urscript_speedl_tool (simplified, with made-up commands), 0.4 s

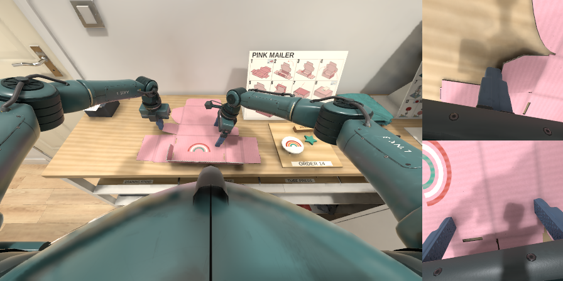R 28 535 447, -31 95 -1, -3 0 100, 110. L -230 524 481, -1 100 1, 100 1 -4, 0. Base. Head 0 53. Camera 1372, 0 79 61, 100 0 0

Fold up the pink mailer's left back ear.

right: speedl(in_tool([0.000, 0.000, 0.000, 0.00, 0.00, 0.00]), a=5)
right: rq_move(0)
left: speedl(in_tool([0.000, 0.115, -0.066, 0.00, 0.00, 0.00]), a=5)
left: rq_move(254)
set_base([0.000, 0.000, 0.000])
set_head([0.00, 0.00])
